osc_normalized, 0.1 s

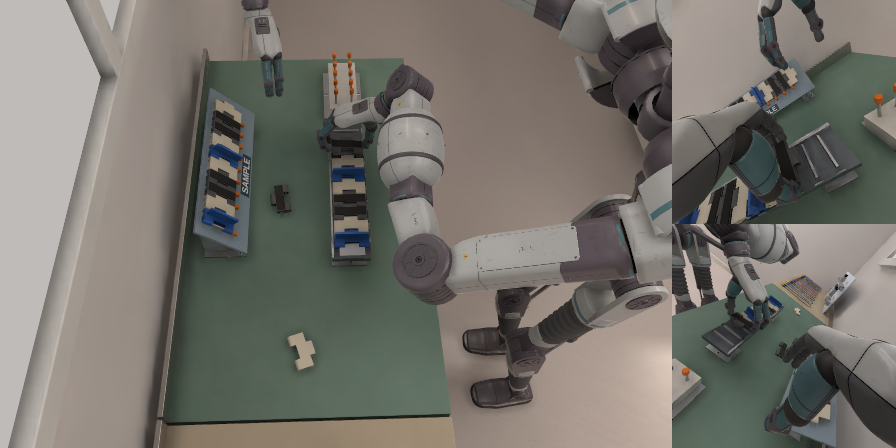R 765 -455 205, -1 0 -100, -13 99 0, 94, tips 21 0 153, 30 115 155, 6 115 155. L 577 -301 113, 10 0 -100, -100 0 -10, 76, tips 21 -10 153, 30 -106 155, 5 -106 154. Base. Camera 649 669 1282, -3 -53 -85, -100 3 1

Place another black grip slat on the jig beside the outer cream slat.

[0.000, 0.000, 0.000, 0.000, 0.000, 0.000, -0.59, 0.000, 0.000, 0.000, 0.000, 0.000, 0.000, 0.000, 0.000, 0.000, -0.007, 0.005, -0.008, 0.000, 0.000, 0.007, -0.02, 0.000, 0.000, 0.000, 0.000, 0.000, 0.000, 0.000, 0.000, 0.000, 0.000, 0.000, 0.000]
